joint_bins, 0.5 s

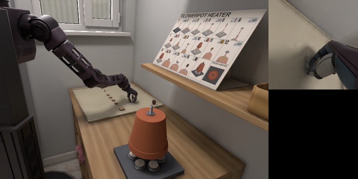R joints 14 34 5 58 -1 -58 61, 432 -534 799, 0 -1 -100, 33 -94 1, 7, tips 12 25 104, 13 52 105, 5 37 57, -8 33 51, -18 33 45. Torso joints 777. Base. Camera -659 -603 1319, 93 5 -37, 7 -100 5

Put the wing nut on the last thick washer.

125 130 130 138 131 120 126 0 128 128 128 128 128 128 128 128 126 128 129 126 128 129 127 128 128 128 128
